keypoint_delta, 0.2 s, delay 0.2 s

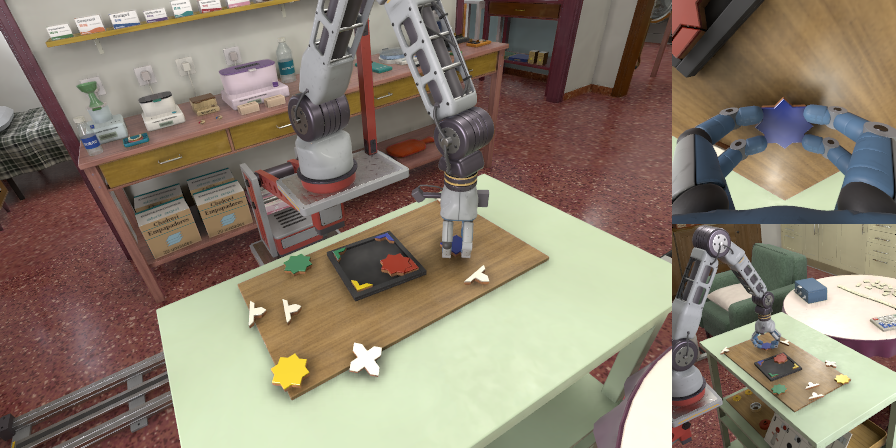R 190 536 650, 0 100 0, 25 0 97, 39, tips 18 -28 130, 18 28 131, -18 28 131, -18 -27 131. Base. Camera 557, -7 57 82, 99 12 0

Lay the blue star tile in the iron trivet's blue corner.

R465463504502500515498500485t500506498i500489496m500489496r500510496
